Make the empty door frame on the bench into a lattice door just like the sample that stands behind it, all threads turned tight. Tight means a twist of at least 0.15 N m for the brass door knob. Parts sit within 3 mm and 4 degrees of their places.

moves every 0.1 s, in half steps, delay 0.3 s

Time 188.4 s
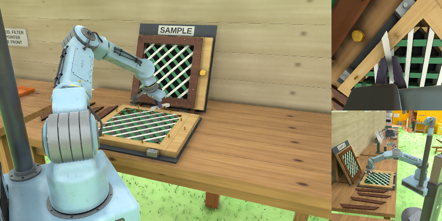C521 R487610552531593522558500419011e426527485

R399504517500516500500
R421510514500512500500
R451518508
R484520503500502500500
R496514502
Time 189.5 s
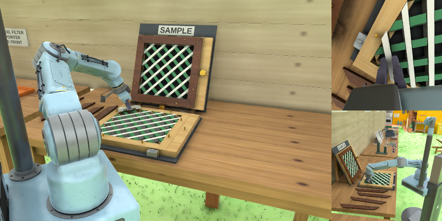C521 R453614558534593516543500410011e400540482

hold
R501502497
R500506496499498498500
R498510496
R498512501
R501510502
R501508502e497512503
R500510500
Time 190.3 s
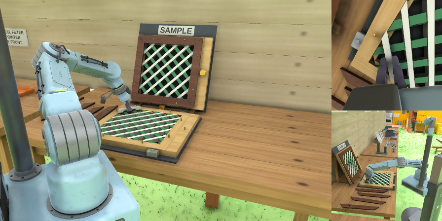C521 R453616558535592516544499410011e399541482

R498512501
R500514500
R500514500
hold
R500506500
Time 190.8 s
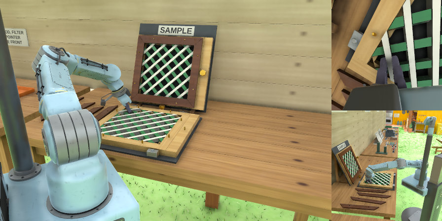C521 R453618558535592516544499410011e399543482

hold
hold
R500506500500500500510
R500506500500500500508
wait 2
R498498501
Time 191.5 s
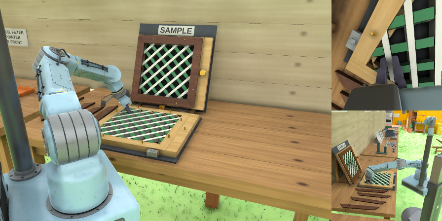C521 R453620558535592516544499410018e399544482

R497496503
R498488505
R499476503
R494464501500496500500
R480456498497488503500
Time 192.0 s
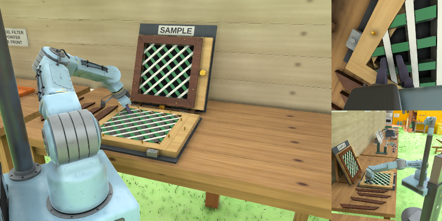C521 R453620559535592516544499410019e399544482

R456464495494476511527
R431484490489462515500
R414498487486452517500
R407500485484448518500e505464487
R409500485482448519500e507474491
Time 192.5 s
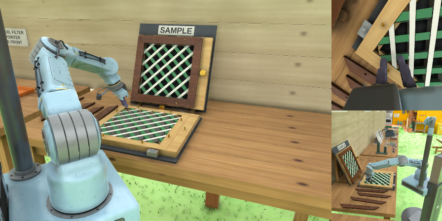C521 R444611558526595518559499419033e400533479

R409502485478448516500
R413508485479450513500
R421516484481454510500
R438526487483464507500
R466536493491480504500
